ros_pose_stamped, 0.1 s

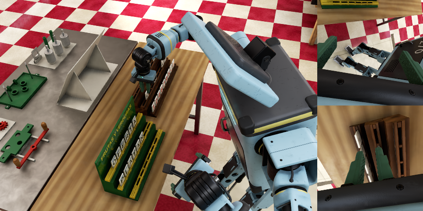R 385 -431 164, 0 1 -100, 89 -46 -1, 20. L 320 211 414, 3 -70 -71, -74 -49 46, 110. Base. Camera 448 701 1253, -7 -68 -73, -99 16 -4
right_pose: {position: {x: 0.3848, y: -0.4308, z: 0.1637}, orientation: {x: -0.853, y: -0.521, z: -0.001, w: 0.004}}
right_gripper: {position: 0.0203}
left_pose: {position: {x: 0.3202, y: 0.2107, z: 0.4136}, orientation: {x: 0.848, y: -0.370, z: 0.165, w: 0.341}}
left_gripper: {position: 0.1100}
base: {forward: 0.0000, left: 0.0000, turn_left: 0.000}

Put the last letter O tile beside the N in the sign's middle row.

right_pose: {position: {x: 0.3784, y: -0.4705, z: 0.1465}, orientation: {x: -0.853, y: -0.522, z: 0.000, w: 0.003}}
left_pose: {position: {x: 0.3201, y: 0.2107, z: 0.4138}, orientation: {x: 0.848, y: -0.370, z: 0.164, w: 0.341}}
base: {forward: -0.0001, left: -0.0002, turn_left: 0.000}
